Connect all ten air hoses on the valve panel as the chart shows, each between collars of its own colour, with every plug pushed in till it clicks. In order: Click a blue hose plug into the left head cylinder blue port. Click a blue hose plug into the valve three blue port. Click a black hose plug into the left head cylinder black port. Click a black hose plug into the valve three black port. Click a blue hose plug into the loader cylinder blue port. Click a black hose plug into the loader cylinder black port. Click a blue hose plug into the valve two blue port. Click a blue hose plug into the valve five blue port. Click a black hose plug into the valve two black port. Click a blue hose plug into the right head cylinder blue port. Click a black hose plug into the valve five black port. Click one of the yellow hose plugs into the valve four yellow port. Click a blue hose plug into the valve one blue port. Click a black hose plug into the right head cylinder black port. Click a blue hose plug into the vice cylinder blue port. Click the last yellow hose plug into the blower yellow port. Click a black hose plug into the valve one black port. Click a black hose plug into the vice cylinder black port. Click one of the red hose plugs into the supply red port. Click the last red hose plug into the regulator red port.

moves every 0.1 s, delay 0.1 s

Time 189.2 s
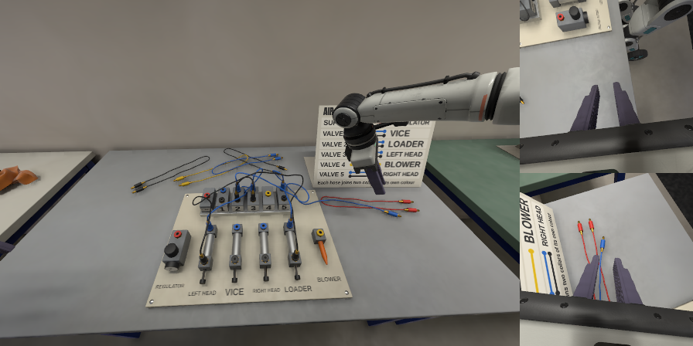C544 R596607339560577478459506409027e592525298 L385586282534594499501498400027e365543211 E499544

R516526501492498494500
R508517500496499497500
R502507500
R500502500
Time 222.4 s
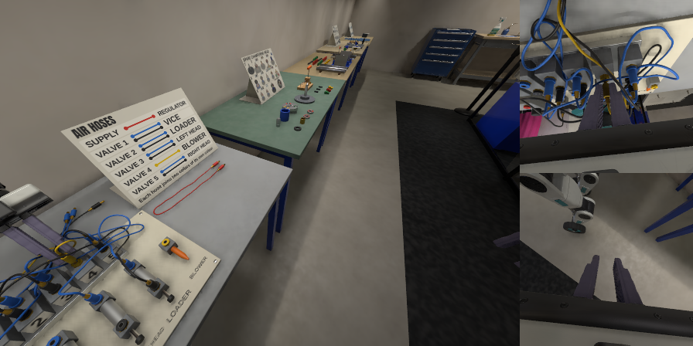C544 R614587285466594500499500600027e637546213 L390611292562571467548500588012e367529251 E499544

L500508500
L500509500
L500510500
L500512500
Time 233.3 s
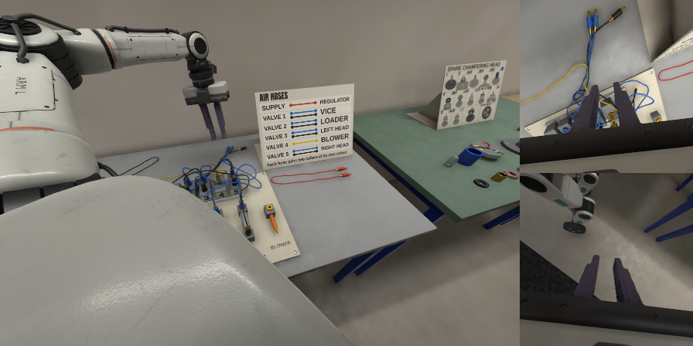C545 R617587187476594524571500571027e581546121 L464597393511599501599489496027e409526333 E545545

L500529528524505502500
L502530523522505502500e484567492
L502532519521504502500e489574488
L498532515518502502500e493555486
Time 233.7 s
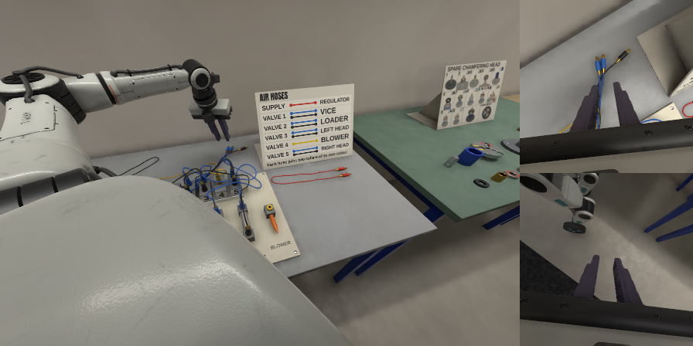C545 R617586187476594524571500570027e581546121 L465609405510593536599496485027e402551329 E545545

L498523509512501502500e496531489
L499514503506501501500e498514494
L500507501e499506497
Le499500499
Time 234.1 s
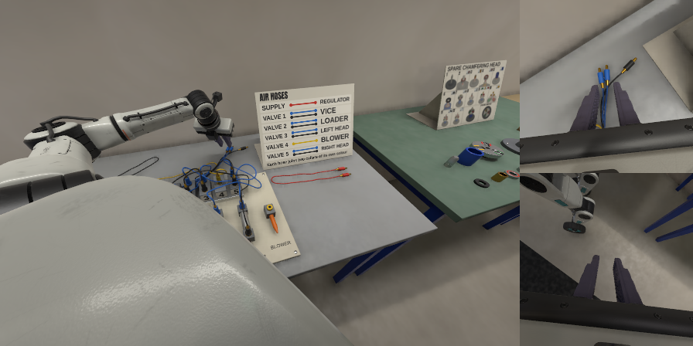C545 R617586187476594524571500571027e581546121 L464618408509586550598500482027e401560326 E545545

hold
hold
L503503505497501501496e507496508
L502505512494501502500e514494515
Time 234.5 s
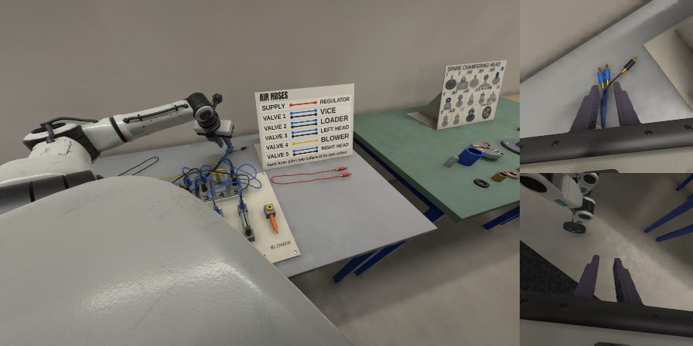C545 R617586187476594524571500571027e581546122 L464619409509587549598500482027e402558328 E545545

L501504516493500502500e517503514
L502506517492501502506e525520514
L505507521491502502500e537531516
L506507523490502502500e547531517
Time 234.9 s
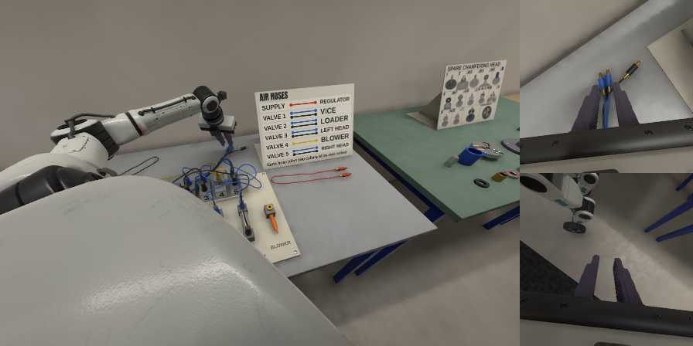C545 R617586187476594524571500570027e581546122 L465621416507592538598501480023e415566335 E545545

L507508521490502502500e551519519
L506509520490502502500e550504519
L506510520491502502500e550491520
L504511515494502502500e538486515
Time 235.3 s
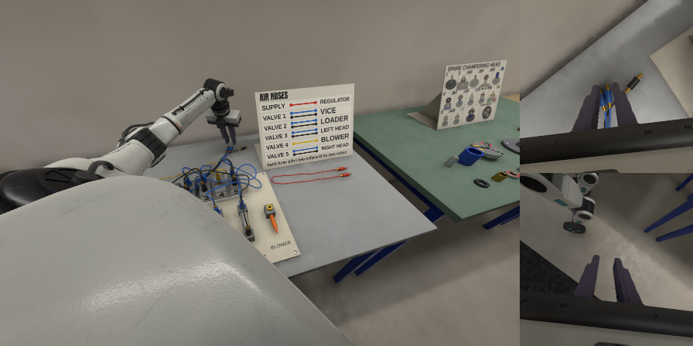C545 R617586187476594524571500571027e581546121 L468625425506598521597499477023e438568344 E545545

L501514507498501502500e516492506
L498513501e499500500
L498508496
L497502491
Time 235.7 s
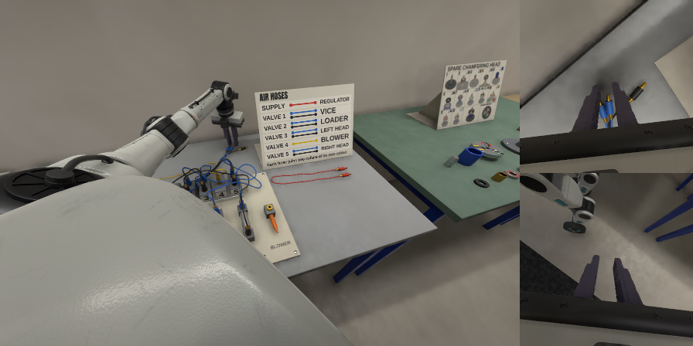C545 R617586187476594524571500571027e581546121 L469631427504598517597501475023e441567345 E545545

L496500487
L496500486
L497500485
L496500485
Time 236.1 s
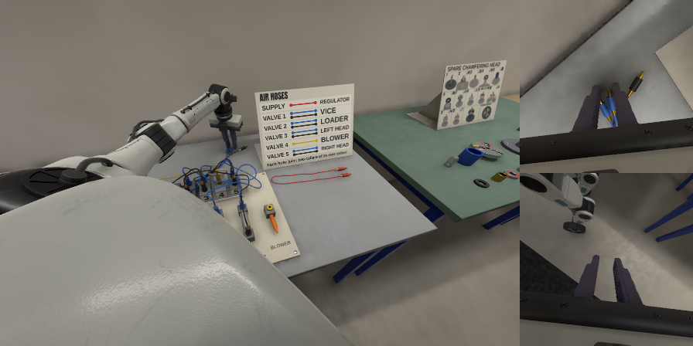C545 R617586187476594524571500571027e581546121 L467631422504598518597501475023e431569341 E545545

L496500485
L497497488
L498490493
L497484494504500499504e478488494
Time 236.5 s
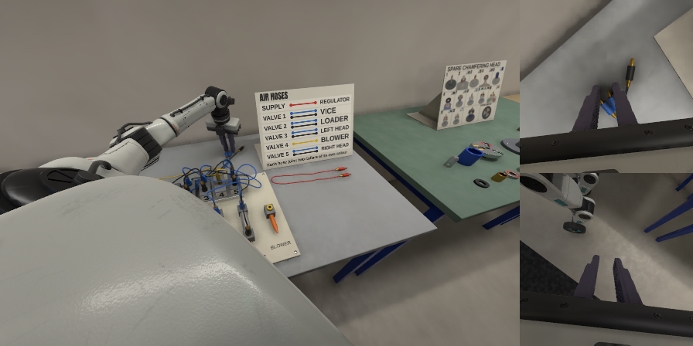C545 R617586187476594524571500570027e581546121 L466630416504598518597501475023e425568339 E545545

L495480490513500497500e452470484
L494480485518500495500e442445478
L497481482519500494500
L500485482517501495500e475419483
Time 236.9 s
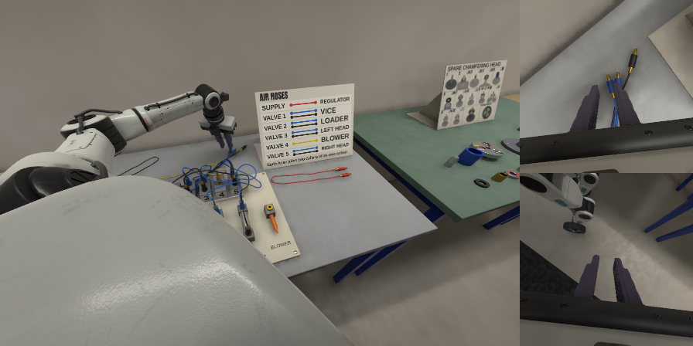C545 R617586187476594524571500570027e581546121 L464621411508592538597502476027e404545331 E545545

L501492487509501496500
L500498496
hold
hold
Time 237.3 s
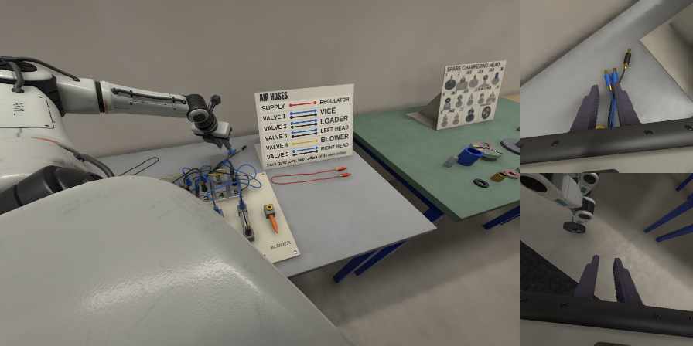C545 R617587187476594524571500571027e581546121 L464619407512586549597500476027e402533329 E545545

hold
L500500502499500500487
L501504511496498501500
L503508521493496502500
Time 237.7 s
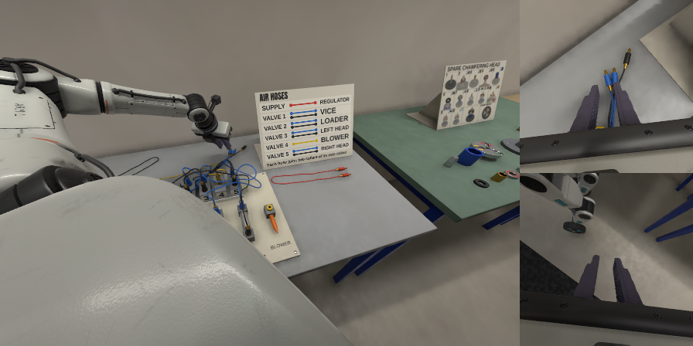C545 R617587187476594524571500571027e581546122 L464619408511587548597500476027e402538330 E545545

L503512526490495502500
L504513529488494502500e546573518
L506515526489494502500e554548521
L506516523491494503500
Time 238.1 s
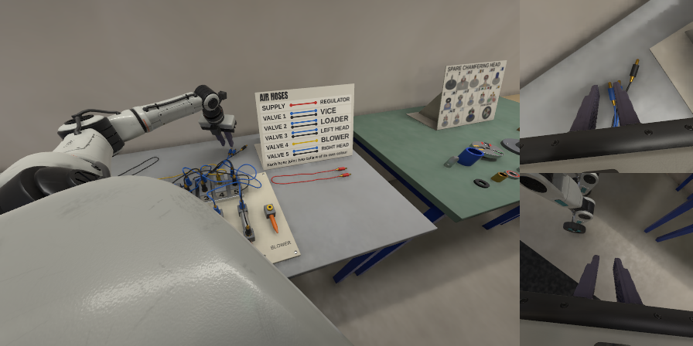C545 R617586187476594524571500570027e581546121 L466624419507594532599498483027e420566338 E545545

L503514517494496503500
L501515507
L499511500
L498505495
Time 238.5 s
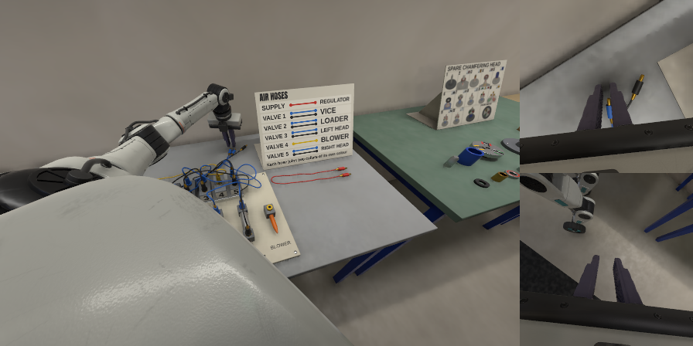C545 R617586187476594524571500571027e581546121 L467631424503597524599500488014e430569341 E545545

L498500493
L499499492501500500486
L499500495
L500500498
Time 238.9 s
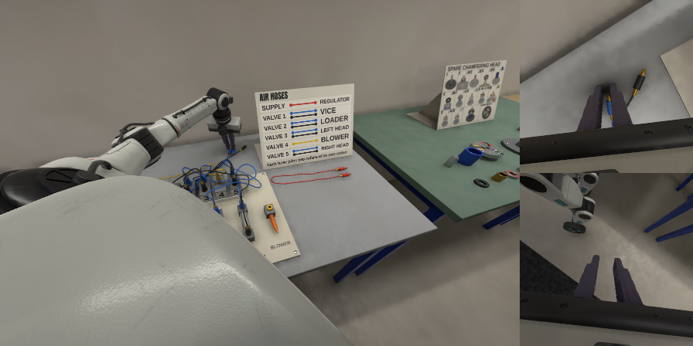C545 R617586187476594524571500571027e581546121 L467631421503597526599500488014e426569339 E545545

hold
hold
hold
hold
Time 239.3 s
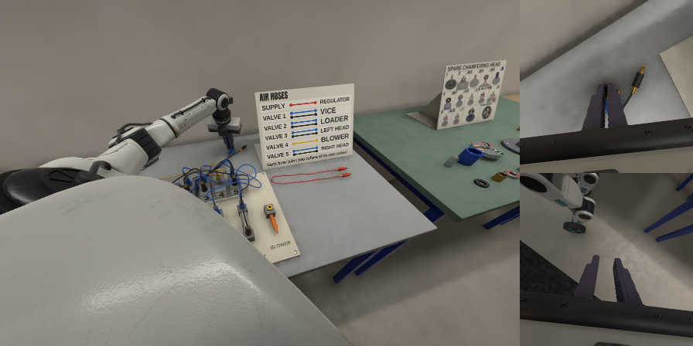C545 R617586187476594524571500571027e581546121 L467631421503597526599500488006e426569339 E545545

L498500501
L494500502
L490500504
L487500505
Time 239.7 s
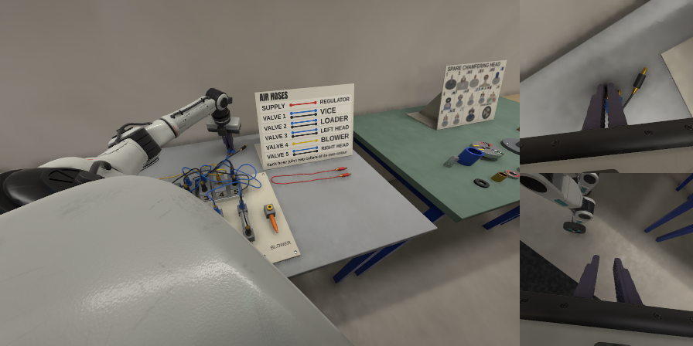C545 R617586187476594524571500571027e581546121 L465631422503597526599500488006e425569339 E545545

L487500505
L489500504500500500514
L492501503500500500512
hold
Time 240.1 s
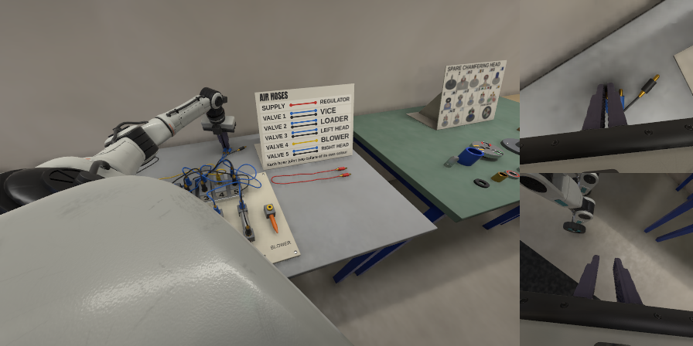C545 R617586187476594524571500571027e581546121 L459631424503597526599500488006e424568339 E545545

hold
hold
hold
L500499500500500500509
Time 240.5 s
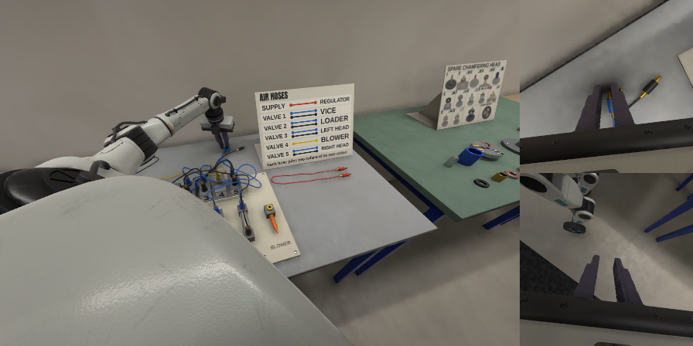C545 R617586187476594524571500570027e581546121 L459631424503597526599500488018e424568339 E545545

L500496500
L500491500
L500486497503500500500
L498483491508500499500
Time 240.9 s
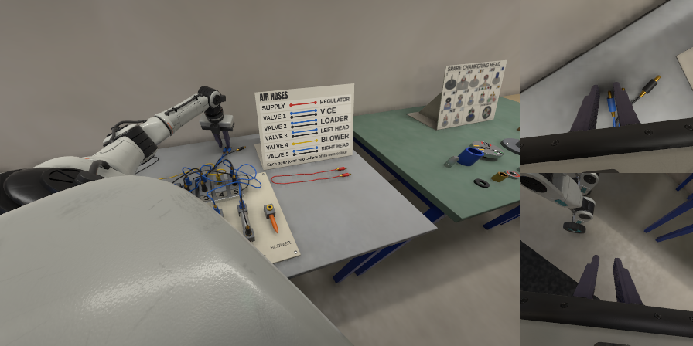C545 R617586187476594524571500570027e581546121 L459629424503596526599500488027e422567338 E545545

L496485485513499499500e454470482
L496487481517499498500e452442481
L499489477518501498500e465419484
L501490473518501497500e483417486
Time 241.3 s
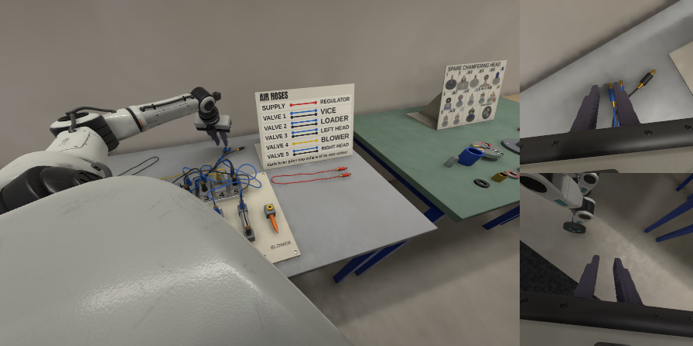C545 R617586187476594524571500571027e581546121 L458622417504588548599502489027e403543331 E545545

L499492471517501497500
L498493476514501497500
L499495483511500497500
L500496492
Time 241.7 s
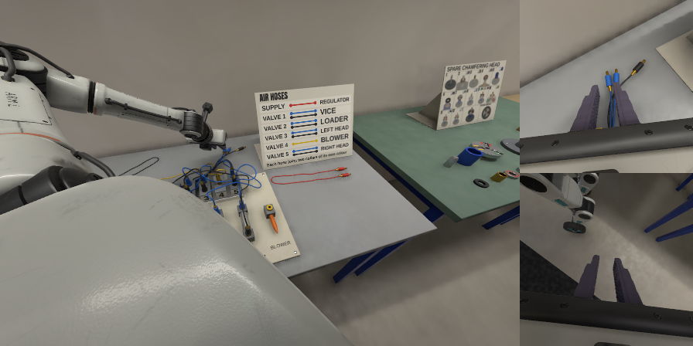C545 R617587187476594524571500571027e581546121 L457618405508572569599501488027e401525326 E545545

hold
L499500500500500500500
hold
hold
